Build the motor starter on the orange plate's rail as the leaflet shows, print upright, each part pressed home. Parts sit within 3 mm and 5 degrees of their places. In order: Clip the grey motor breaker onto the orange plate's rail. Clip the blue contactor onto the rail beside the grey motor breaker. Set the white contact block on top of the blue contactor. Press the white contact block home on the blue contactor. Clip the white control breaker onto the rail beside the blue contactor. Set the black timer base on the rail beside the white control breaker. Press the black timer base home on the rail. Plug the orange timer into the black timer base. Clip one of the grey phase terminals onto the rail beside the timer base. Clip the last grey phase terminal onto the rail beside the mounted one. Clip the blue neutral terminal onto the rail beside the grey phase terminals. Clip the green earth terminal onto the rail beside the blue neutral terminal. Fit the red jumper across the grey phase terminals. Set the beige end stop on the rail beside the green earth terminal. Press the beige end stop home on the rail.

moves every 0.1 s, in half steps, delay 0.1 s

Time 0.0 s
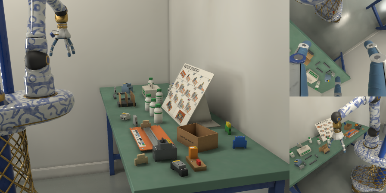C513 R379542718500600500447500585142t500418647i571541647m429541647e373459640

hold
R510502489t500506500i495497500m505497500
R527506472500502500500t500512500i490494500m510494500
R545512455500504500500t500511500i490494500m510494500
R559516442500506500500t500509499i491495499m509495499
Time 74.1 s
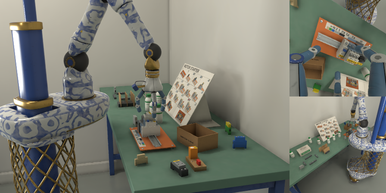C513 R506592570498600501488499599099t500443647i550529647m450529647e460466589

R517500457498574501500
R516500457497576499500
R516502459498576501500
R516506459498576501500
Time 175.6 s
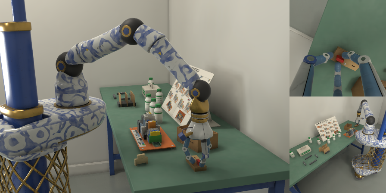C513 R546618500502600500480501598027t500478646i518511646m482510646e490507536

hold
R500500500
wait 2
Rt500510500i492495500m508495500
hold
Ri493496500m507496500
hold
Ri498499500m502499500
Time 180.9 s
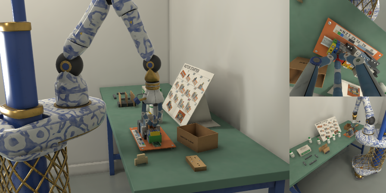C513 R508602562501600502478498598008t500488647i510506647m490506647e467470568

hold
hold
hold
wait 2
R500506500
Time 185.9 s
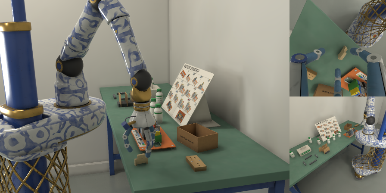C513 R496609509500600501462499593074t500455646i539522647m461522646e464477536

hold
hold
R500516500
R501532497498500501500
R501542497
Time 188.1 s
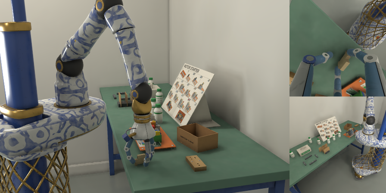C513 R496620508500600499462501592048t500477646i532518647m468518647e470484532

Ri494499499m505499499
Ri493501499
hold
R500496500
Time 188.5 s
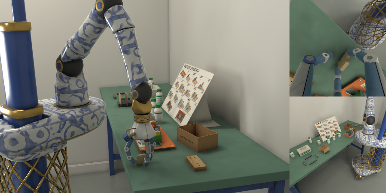C513 R496620508500600499462501593047t500477646i531517647m469517647e470484532

R501478502
R503460507500502500500
R515454533500506500500
R530460561500512500500
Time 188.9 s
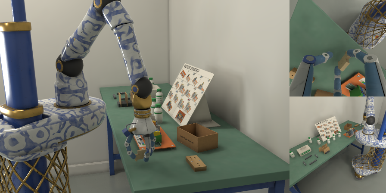C513 R497615510500600499463501593047t500477646i531518647m469517647e468481534

R542470586500516500500
R547478597500516500500
R545490592500516500500
R539502579500514500500
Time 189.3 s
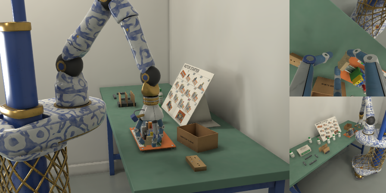C513 R506609528501600498474502596047t500477646i531518647m469517647e470476547

R531508563501512502500
R523508544502508499500
R512506525502504499500
hold
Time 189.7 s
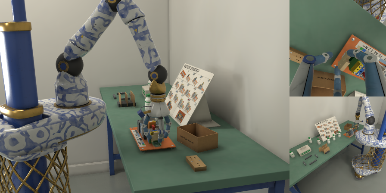C513 R512610540500600499481501598047t500477646i531518647m469517647e475477556

hold
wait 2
R499504512500498500500
R496508524499496498500
R493512532499496498500
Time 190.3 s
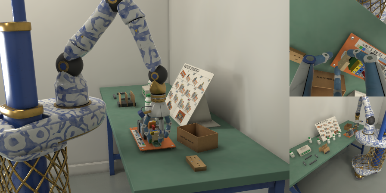C513 R512610540500600499481501598047t500477646i531518647m469517647e475477557

R491512533
R495514522500498500500
R497514512
R498512505
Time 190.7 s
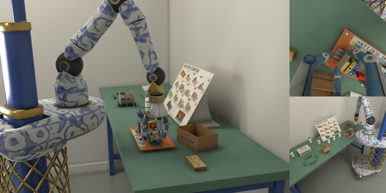C513 R511614547501600499479502598047t500477646i531518647m469517647e477478560

R499510503
R500508500
R502508499
hold
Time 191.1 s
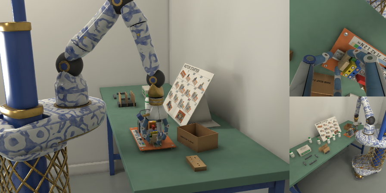C513 R511616548501600499478502598047t500477646i531518647m469517647e478479560

R500502500
Ri500499500m501501499
hold
Ri500498500m501502499
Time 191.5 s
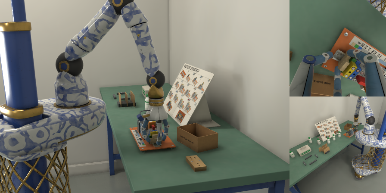C513 R511616548501600499478501598048t500477646i531518647m469517647e478480560

Rm502501500
Ri498499499m503501500
Ri497499499m504499500
Ri508504500m492504500
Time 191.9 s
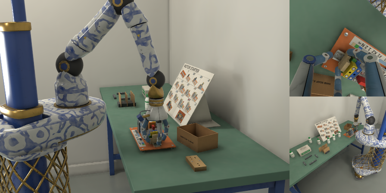C513 R511617548501600499478501598048t500477646i532517647m468519646e479480560

Ri514508500m486507499
Ri517510500m481510498
Ri505504500m494503500
Ri497499500m502499501
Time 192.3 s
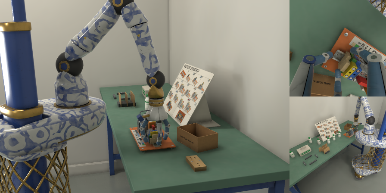C513 R511617548501600499478501598065t500477646i543523647m457525646e479480560

Ri493497500m507496501
hold
hold
hold
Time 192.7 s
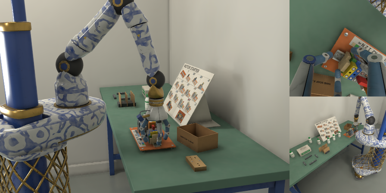C513 R511617548501600499478502598062t500477646i541523647m459524646e479480560

hold
R500478500
R499456503
R496452515
R494460529
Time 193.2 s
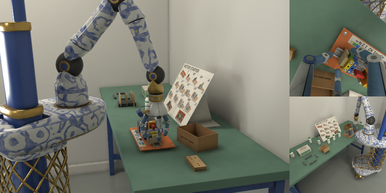C513 R511612548501600499478502598060t500477646i539522647m460523646e475477561

R491478542501502502500
R488494545
R493508532
R495514513
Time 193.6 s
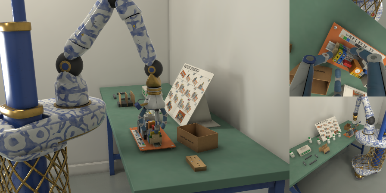C513 R509607557501600499479501598060t500477646i539522647m460523646e471473566

R499514503
R500514500502502499500
R500514500
R498514501
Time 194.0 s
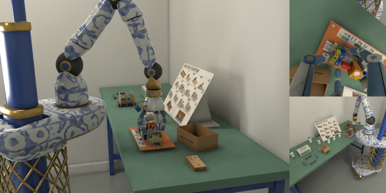C513 R509610558501600499480501598060t500478646i539522647m460523646e473474566

R498518501t500499502
R499520503t500497503
R497520504t500494505
Rt500492507
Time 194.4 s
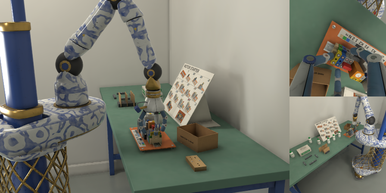C513 R509610557502600498480502598058t500480645i539522647m460523646e474475567

R498512505t500489507
R498502505t500487507
R499488503t500486505
R498474496t500489501
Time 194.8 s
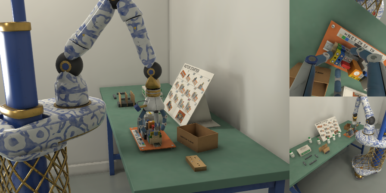C513 R509609558501600498480502598061t500476650i539522647m460523646e473474567

R499470478t500499497
R500474462t500507495
R501486451t500509497
R500492452t500506498
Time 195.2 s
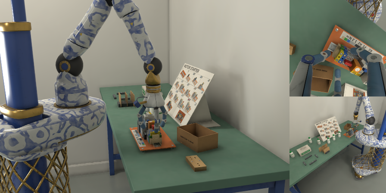C513 R508604552501600500480501598064t500472648i539522647m460523646e469471564

R496496469t500504499
hold
hold
hold
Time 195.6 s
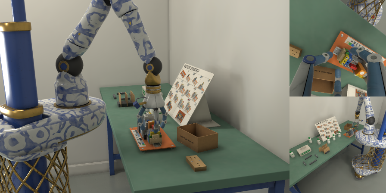C513 R508603547501600500480500598060t500477647i539522647m460523646e468471561

hold
R502480499t500483500i495498500m505497500
R502458499t500477500i500501500m500500501
R497438504t500475500i506504500m495503500
R493424510t500479500i512507500m488507500
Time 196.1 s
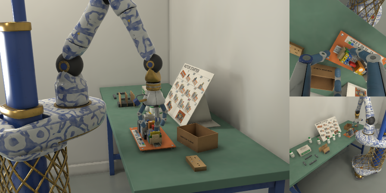C513 R508599547501600500480501598066t500464647i537522647m463522647e465469562

R480416523t500481500i515508500m485509500
R465418538i512506500m488507500
R458432546
R461450545
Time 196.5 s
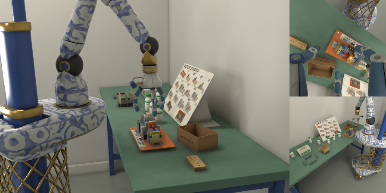C513 R504582552502600500480501598104t500440647i552530647m448530647e449461567

R470464536
R477476526
R487488515
hold
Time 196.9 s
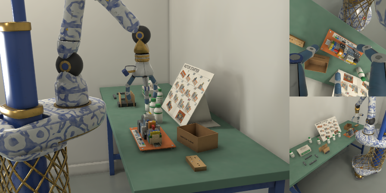C513 R497573559502600500480501598109t500438647i555531647m446531647e436457570

hold
hold
R500498500
hold
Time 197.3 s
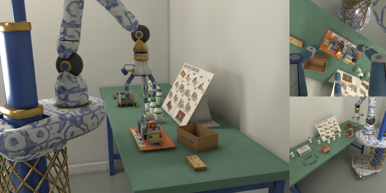C513 R497573560501600500480500598109t500437647i555531647m446531647e435457570

R500500500
hold
hold
hold
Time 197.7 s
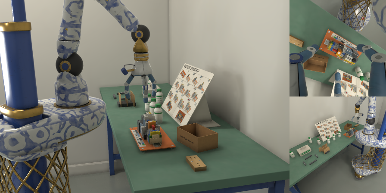C513 R497573560501600500480500598109t500437647i555531647m446531647e435457570

hold
hold
hold
hold
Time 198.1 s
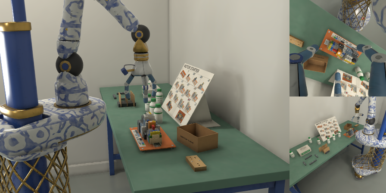C513 R497573560501600500480500598109t500437647i555531647m446531647e435457570

done
